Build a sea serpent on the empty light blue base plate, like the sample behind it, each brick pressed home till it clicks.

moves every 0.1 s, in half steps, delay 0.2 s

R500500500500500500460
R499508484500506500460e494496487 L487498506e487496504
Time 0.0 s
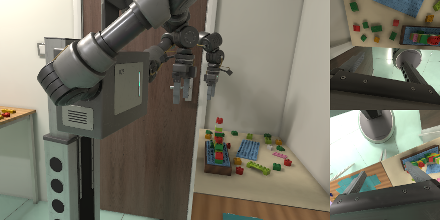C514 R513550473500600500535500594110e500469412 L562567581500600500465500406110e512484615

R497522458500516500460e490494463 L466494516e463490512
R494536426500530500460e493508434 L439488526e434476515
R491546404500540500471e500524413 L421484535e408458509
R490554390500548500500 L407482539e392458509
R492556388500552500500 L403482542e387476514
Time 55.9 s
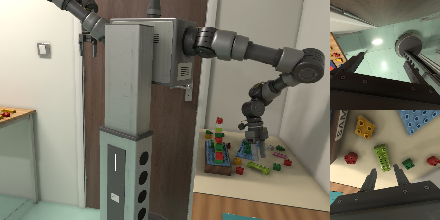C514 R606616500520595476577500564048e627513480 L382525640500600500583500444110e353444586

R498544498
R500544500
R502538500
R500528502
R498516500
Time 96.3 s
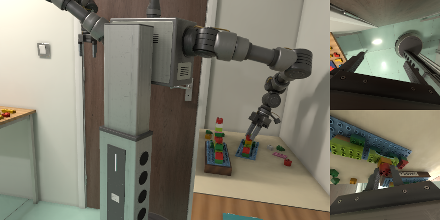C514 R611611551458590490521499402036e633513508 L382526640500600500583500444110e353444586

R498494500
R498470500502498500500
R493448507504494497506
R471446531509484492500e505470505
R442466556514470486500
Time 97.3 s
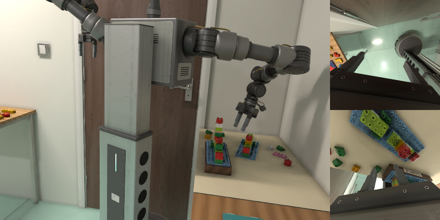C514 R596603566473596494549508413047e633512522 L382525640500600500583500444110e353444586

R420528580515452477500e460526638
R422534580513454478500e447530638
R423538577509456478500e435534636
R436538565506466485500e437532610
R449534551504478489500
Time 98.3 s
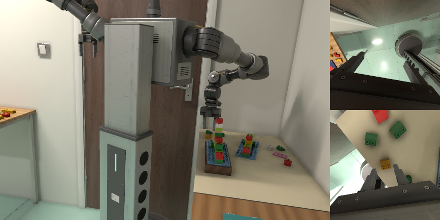C514 R568616594501600500588500452047e614523565 L382526640500600500583500444110e353444586

R500514500
R500530500
R502542498
R502544500
R502538500
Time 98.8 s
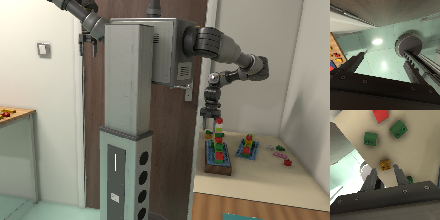C514 R568620594500600500588500452047e614526564 L382526640500600500583500444110e353444586

R500530500
R500516498
R500506500
hold
R500500500500502500460
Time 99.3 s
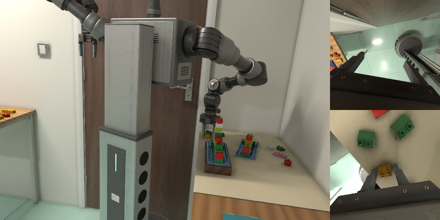C514 R568627594500600500588500452047e613530564 L382525640500600500583500444110e353444586

R500500500500500500460
R500500500500500500460
R500500500500500500461
hold
hold
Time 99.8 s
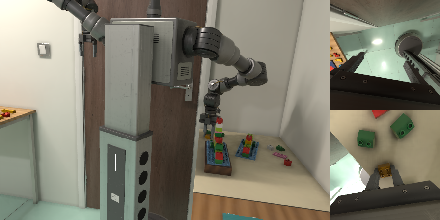C514 R568627594500600500588500452031e612530564 L382525640500600500583500444110e353444586

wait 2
R500474500
R506448497
R533430491496498499500
R562432480491498497500e536422484
R587444474489498498500e540414473
R598458470489496498500
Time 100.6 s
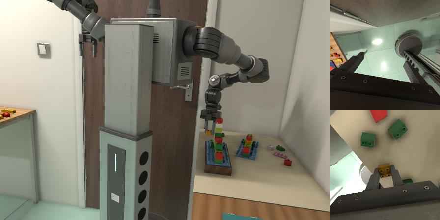C514 R571618593501600499588499452031e617521562 L382526640500600500583500444110e353444586

R606470467487496496500
R608476464487496496500
R608480464487496496500
R608482466489496496500
R606492469489496496500
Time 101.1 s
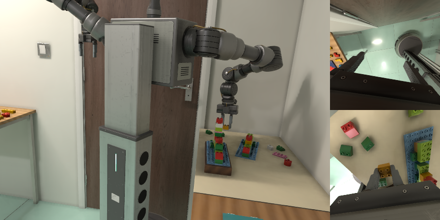C514 R598608584504599488589491456031e626508550 L382525640500600500583500444110e353444586

R604502469489496496500
R589512471491498497500
R567516479
R539512488498500498500
hold
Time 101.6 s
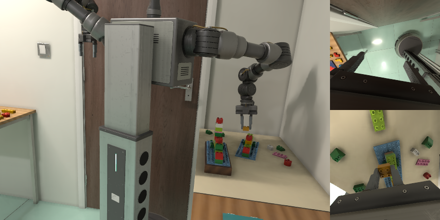C514 R620608578506598481590486459031e629507543 L382525640500600500583500444110e353444586

hold
hold
hold
R498510502e497500509
R496518503
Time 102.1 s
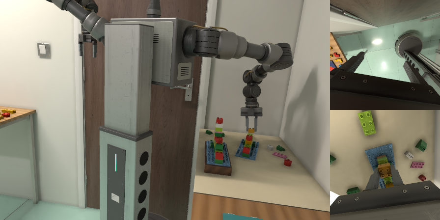C514 R623609577507598481590485459031e629507542 L382526640500600500583500444110e353444586

R498522502
R498522502
R500516500
R500512498
R501504496502500500500
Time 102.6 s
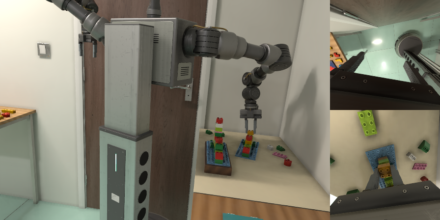C514 R622614578507598481590485459031e628509544 L382526640500600500583500444110e353444586

R501502496
R503500493
R503500493502500502500
R503500493511500504500
R501502496519500507500
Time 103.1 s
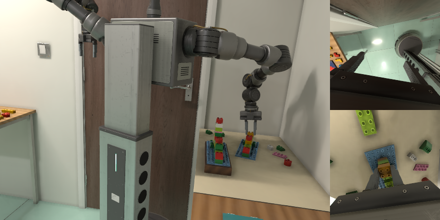C514 R623615577507598482590486459031e628510543 L382526640500600500583500444110e353444586

R501504494526500508500
R501506494526500508500
R501510496517500507500
R500514498509500505500
R500520498
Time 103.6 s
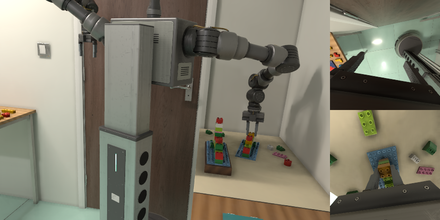C514 R623615576501600498590498457031e632510528 L382525640500600500583500444110e353444586

R500522500
hold
hold
R500520498
hold
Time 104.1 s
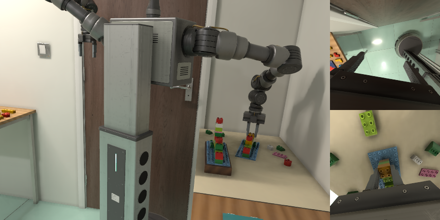C514 R623616576500600501590500457031e632510527 L382526640500600500583500444110e353444586

hold
R500512498
R500504498500500500511
R500502498
hold
hold
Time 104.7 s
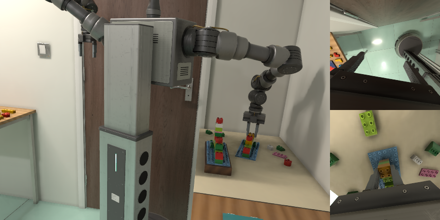C514 R623616576500600501590500457031e632510527 L382526640500600500583500444110e353444586

R498496500
R498474502
R495452507500498500506
R479444530506496499500
R456452556510494496500
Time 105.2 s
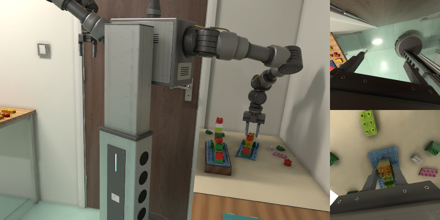C514 R623614576500600501590500457047e632508526 L382525640500600500583500444110e353444586

R440474579513492496500e492492552
R434494590515492495500e487504567
R434510590517490493500e483514570
R432514590519490493500
R433516588519490493500
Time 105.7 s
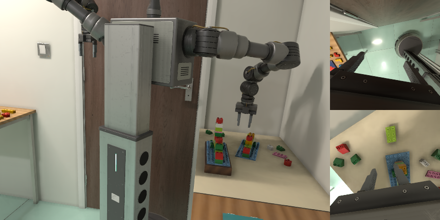C514 R611606591503599510593501462048e630507538 L382526640500600500583500444110e353444586

R433518588517492493500
R435524588517492493500
R437528583515492493500
R446532568512494496500
R458528551508496497500
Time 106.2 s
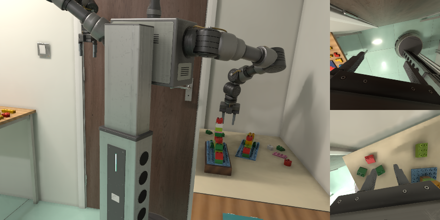C514 R595611613508596525595500470048e623515555 L382525640500600500583500444110e353444586

R478518528
R492506511
hold
hold
hold
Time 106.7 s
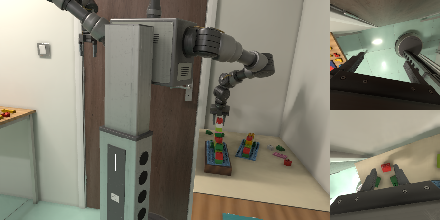C514 R588616621509595530596500472048e618519561 L382525640500600500583500444110e353444586

hold
R500516500e498502502
R500532500
R500544498
R502544500
R502538500
R500530498
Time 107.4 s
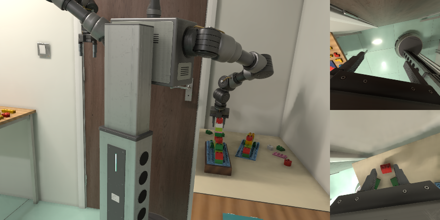C514 R588622621509595529596500472048e617523561 L382526640500600500583500444110e353444586

R500516500
hold
hold
R500500500500500500460
R500500500500500500460
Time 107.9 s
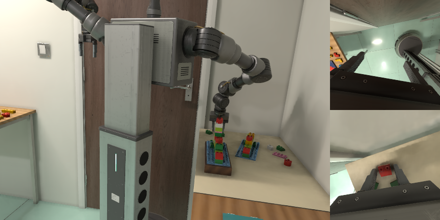C514 R588627621509595530596500472048e616525561 L382525640500600500583500444110e353444586

R500500500500500500460
R500498500500500500460
hold
hold
hold
hold
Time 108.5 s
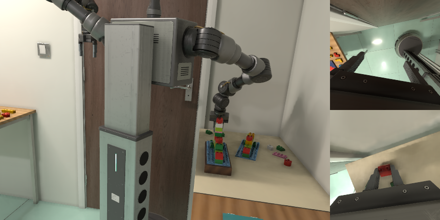C514 R588627621509595530596500472031e616525561 L382525640500600500583500444110e353444586

R500474498
R503446491502500500500
R519428469502502498500
R536432437503506493500
R551446415503508491500
R555462404504510489500e543468416
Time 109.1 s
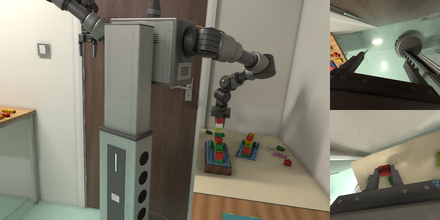C514 R592614614512594531595498470031e621518556 L382526641500600500583500444110e353444586

R561474399504510489500e540472406
R560478397504510489500e534478397
R561480399504510489500
R558484397504508489500
R560492397504508489500
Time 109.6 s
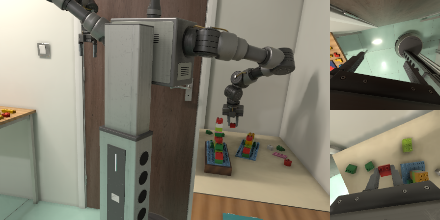C514 R605608592522592533592491463031e631512532 L382525640500600500583500444110e353444586

R559502399504508489500
R551512413
R538516433503504495500
R522512462
R508506487
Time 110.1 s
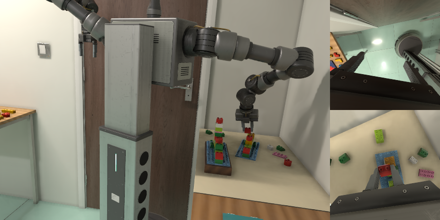C514 R618608570530589535589486457031e632512503 L382525640500600500583500444110e353444586

hold
hold
hold
R500508500500502500500
R500516500
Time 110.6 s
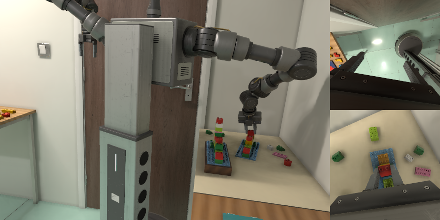C514 R619609569531589535589486457031e632512500 L382526640500600500583500444110e353444586

R498522502
R498520502
R500516500
R500510500
R502506500
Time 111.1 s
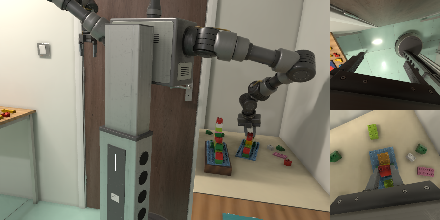C514 R619614569531589534589486456031e632515501 L382525640500600500583500444110e353444586

R504502501
R506500501
R509500503498500502500e503490508
R507502503496500511500
R507502503493500519500
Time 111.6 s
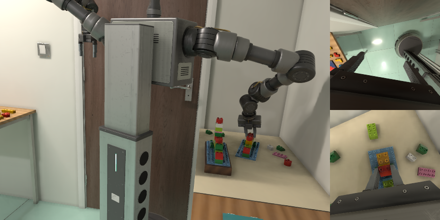C514 R620614569531589534589486456031e632515501 L382525640500600500583500444110e353444586

R504504501490500526500
R504504501492500526500
R502510502495502517500
R502514500497500509500
R500518500
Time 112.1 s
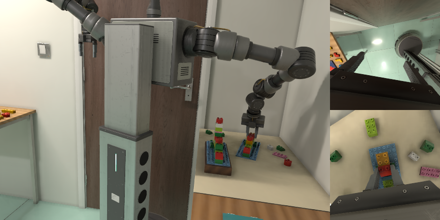C514 R621615570514595529590500456031e632511503 L382525640500600500583500444110e353444586

R500520500
hold
hold
hold
R500510500
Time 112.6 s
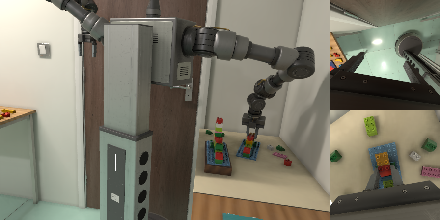C514 R621616570514595528590500456031e632512504 L382526640500600500583500444110e353444586

R500504500500500500511
hold
hold
R500504500
R500496500
R500472502
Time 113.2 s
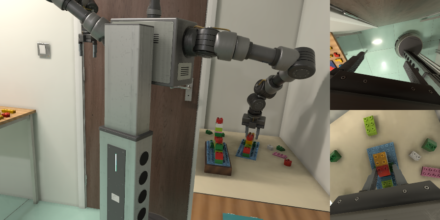C514 R621616569514595528590500456042e632512504 L382525640500600500583500444110e353444586

R495448507498496500506
R473444533490488502500
R451458561484480501500
R435484584478474502500e504486647
R427504589476470504500e488494664
